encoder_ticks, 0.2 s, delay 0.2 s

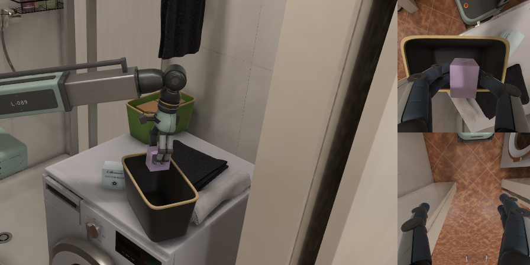R joints 0 103 228 0 -103 -90, 682 -169 232, 0 0 -100, 0 100 0, 126, tips 0 -75 146, 12 74 147, -12 74 147. L joints 42 102 168 3 -111 -68, 460 520 215, -8 -14 -99, -89 46 1, 40, tips 0 29 145, 12 -28 146, -12 -28 147. Torso joints 673. Camera 1190 -310 895, -51 72 -47, 78 62 10
2048,3218,228,2048,878,1024,126,0,-75,146,12,74,147,-12,74,147,2524,3211,168,2083,787,1272,40,0,29,145,12,-28,146,-12,-28,147,673

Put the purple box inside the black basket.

2048,3218,228,2048,878,1024,126,0,-75,146,12,74,147,-12,74,147,2511,3207,180,2093,796,1313,25,0,20,143,12,-21,145,-12,-21,145,673
